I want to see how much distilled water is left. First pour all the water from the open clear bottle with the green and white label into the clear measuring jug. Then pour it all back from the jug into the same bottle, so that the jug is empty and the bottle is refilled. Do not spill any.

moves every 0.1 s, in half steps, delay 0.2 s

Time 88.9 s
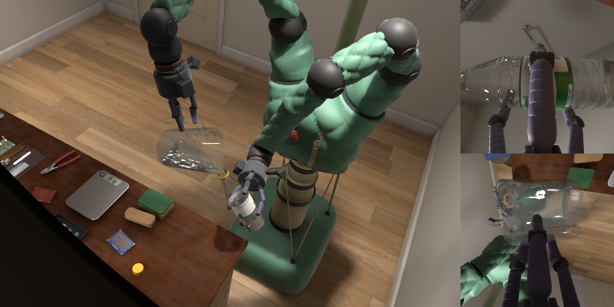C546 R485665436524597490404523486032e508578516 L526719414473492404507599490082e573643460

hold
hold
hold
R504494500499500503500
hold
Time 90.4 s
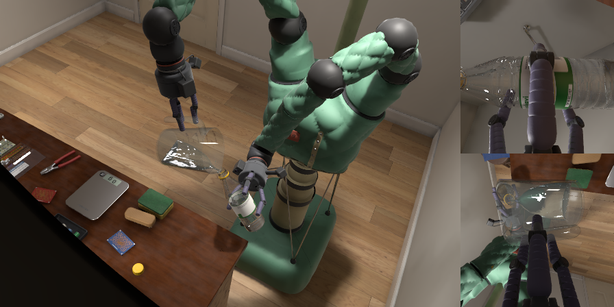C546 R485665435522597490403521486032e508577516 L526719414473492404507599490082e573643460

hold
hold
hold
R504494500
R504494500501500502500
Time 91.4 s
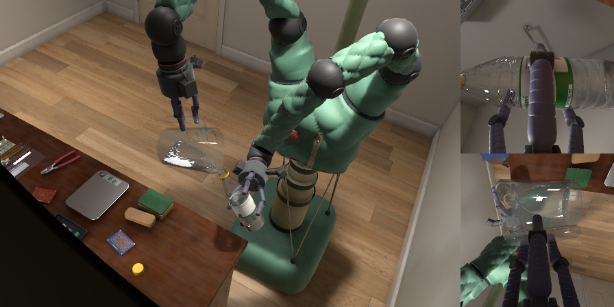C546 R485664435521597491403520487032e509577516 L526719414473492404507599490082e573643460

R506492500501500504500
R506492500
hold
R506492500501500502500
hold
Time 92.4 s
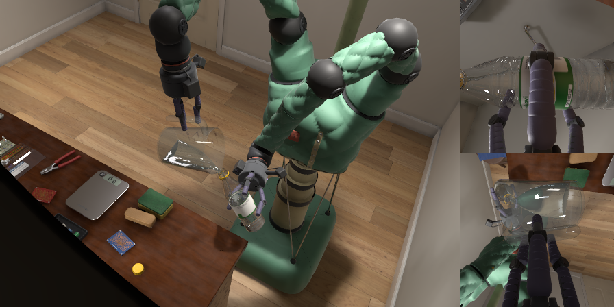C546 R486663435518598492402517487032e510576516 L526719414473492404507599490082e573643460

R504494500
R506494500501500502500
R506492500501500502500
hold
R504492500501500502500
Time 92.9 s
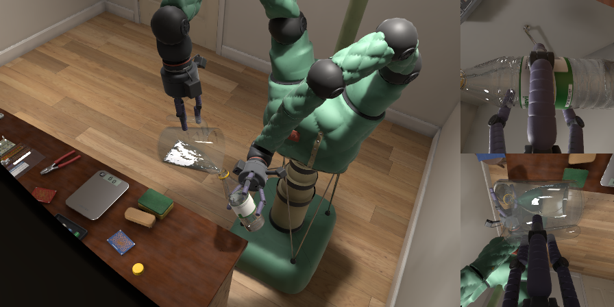C546 R487663434517598492402516487032e510576516 L526719414473492404507599490082e573643460

R504494500
R504494500501500502500
R506494500
hold
R506494500501500502500
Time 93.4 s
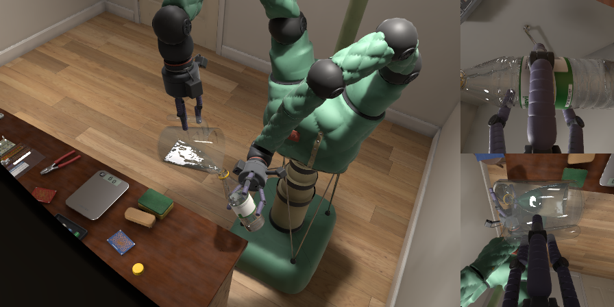C546 R487663434516598493402515487032e511576516 L526719414473492404507599490082e573643460

R504494500
R504494500
R504492500499500503500
hold
hold
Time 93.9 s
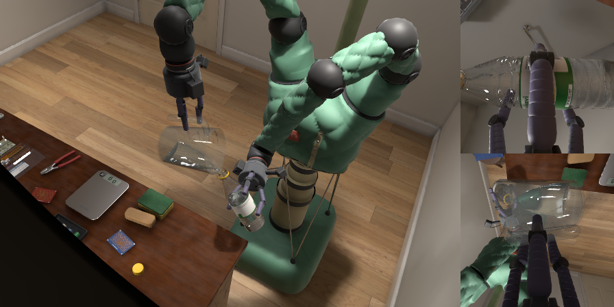C546 R487663434515599493402514487032e511576516 L526719414473492404507599490082e573643460

R505494502501500502500
R504494500
R504494500501500502500
R506494500501500502500
hold
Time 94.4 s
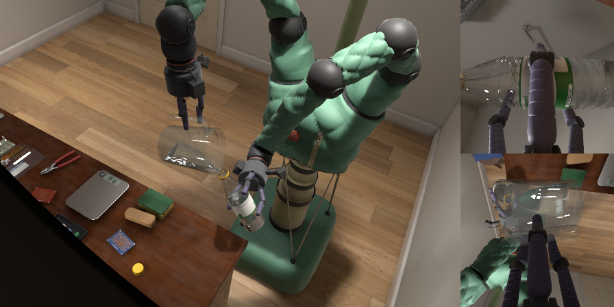C546 R488662434514599493402513487032e511575516 L526719414473492404507599490082e573643460

R506494500501500502500
R504492500501500502500
R504492500
R504492500501500502500
R506492500501500504500
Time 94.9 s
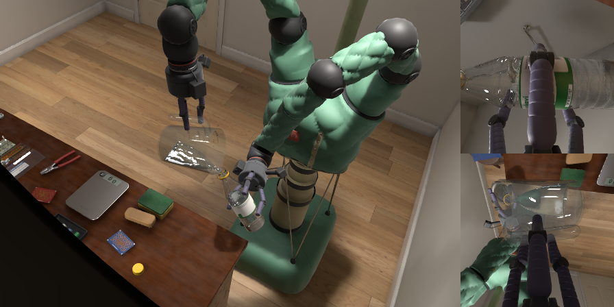C546 R488662434513599494402512487032e512575515 L526719414473492404507599490082e573643460

hold
R506494500
R507494502501500502500
R507494502
R506492500500500504500
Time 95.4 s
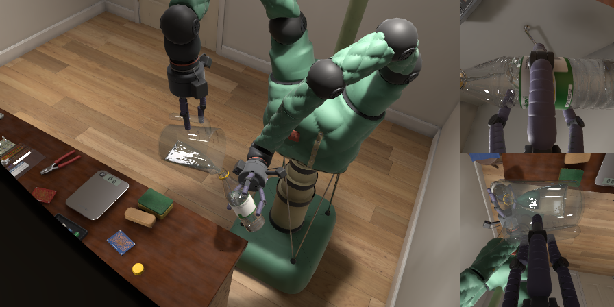C546 R489662434512599495401511487032e512575515 L526719414473492404507599490082e573643460

R506492500
R506492500
R506492500501500502500
hold
R506494500501500504500
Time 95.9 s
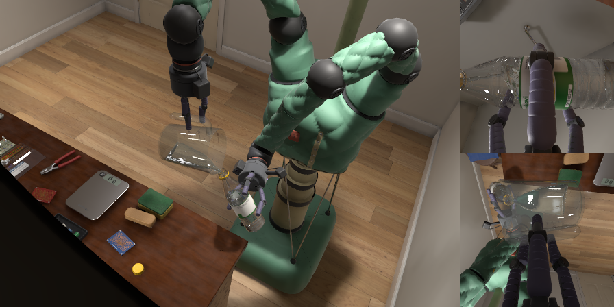C546 R489661433510599495401509487032e513575515 L526719414473492404507599490082e573643460

R506494500
R506494500501500504500
R506492500
R506492500501500502500
R506492500501500502500
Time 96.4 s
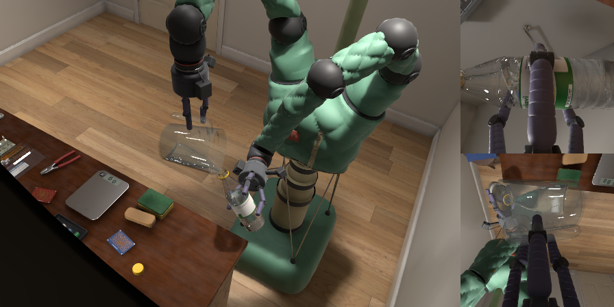C546 R490661433508600496401507487032e513575515 L526719414473492404507599490082e573643460

hold
hold
hold
hold
R505496502501500502500
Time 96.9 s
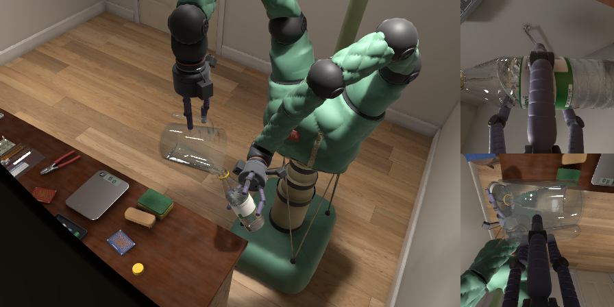C546 R490661433507600496401507487032e514574515 L526719414473492404507599490082e573643460

R505494502
R506494500501500504500
R506492500
R508492499501500504500
R508492499501500504500
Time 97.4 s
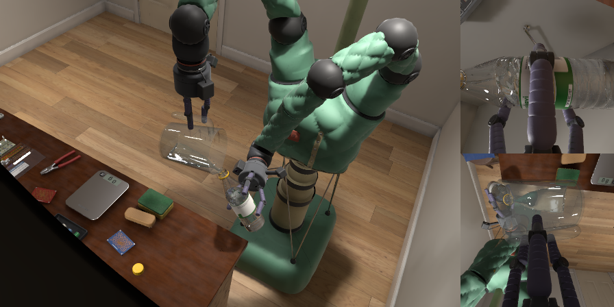C546 R490660433506600497401506487032e514574515 L526719414473492404507599490082e573643460

R508492499500500504500
R508492499500500504500
R508494499501500504500
R508492499501500504500
R508494499501500504500
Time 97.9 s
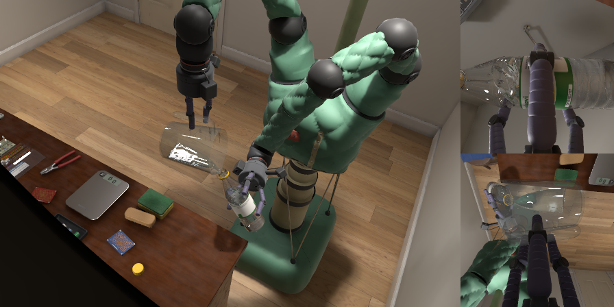C546 R491660432504600498401503487032e515574514 L526719414473492404507599490082e573643460

R508492499501500504500
R508492499501500504500
R508492499501500504500
R508494499501500504500
R508494499501500504500
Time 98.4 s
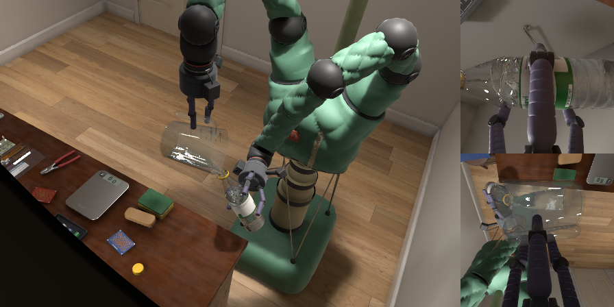C546 R492659432501600499401501488032e516574514 L526719414473492404507599490082e573643460

R509494501501500504500
R508492499502500506500
R508492499502500506500
R510490498502500506500
R510492498502500506500
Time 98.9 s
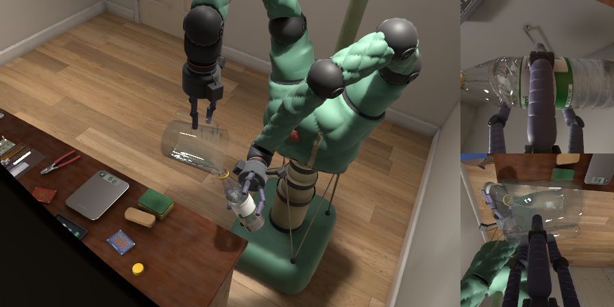C546 R493659432499600500401499488032e517574513 L526719414473492404507599490082e573643460

R512492498502500506500
R512492498502500506500
R512492498501500508500
R510492498
R511492500503500507500
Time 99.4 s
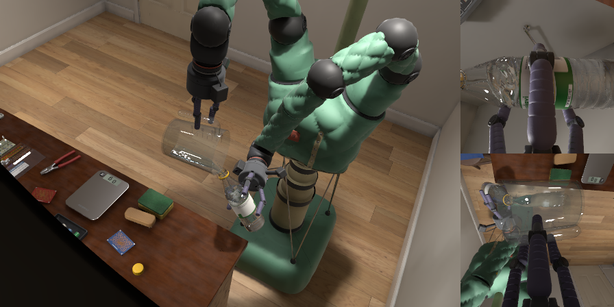C546 R495658431495600502401495487032e518573512 L526719414473492404507599490082e573643460

R512490498503500507500
R514490497503500507500
R514492497503500507500
R516492496504500509500
R516492496504500509500
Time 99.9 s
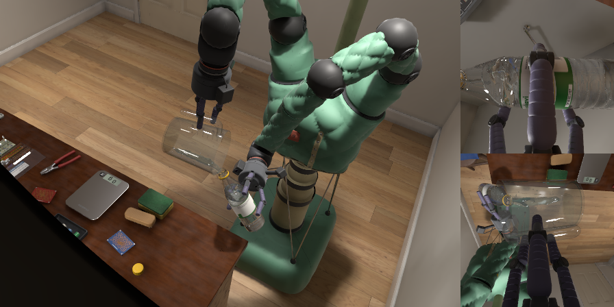C546 R497657430490599503401490487032e519573511 L526719414473492404507599490082e573643460

R516490496504500509500
R516492496504500509500
R516492496504500509500
R518492495504500509500
R516492496504500509500
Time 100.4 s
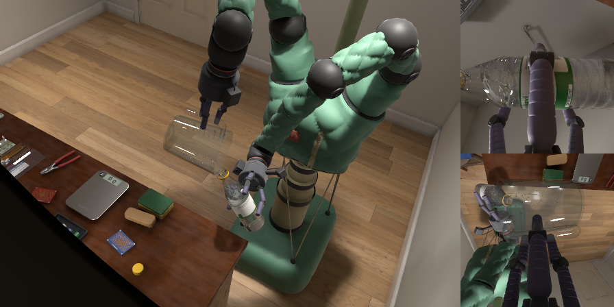C546 R499657429484599506402485487032e521573510 L526719414473492404507599490082e573643460

R518492495504500511500
R519492495504500511500
R521492494505500513500
R523490493506500515500
R525492493506500515500
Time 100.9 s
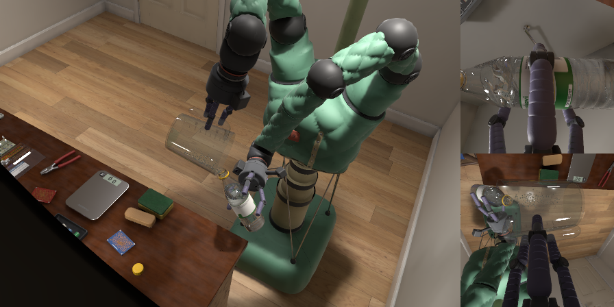C546 R502656428477597509403478487032e524573507 L526719414473492404507599490082e573643460

R525492493506500515500
R525492493506500515500
R523492493506500515500
R523494493506500517500
R523496493506500515500e516502470
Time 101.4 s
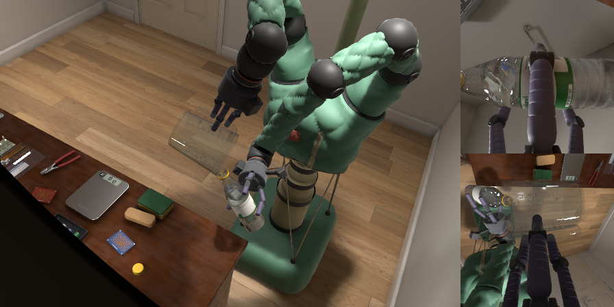C546 R506655426467594513406469485032e528574503 L526719414473492404507599490082e573643460

R523496493506500515500
R521494494505500513500
R518496497504500511500
hold
hold
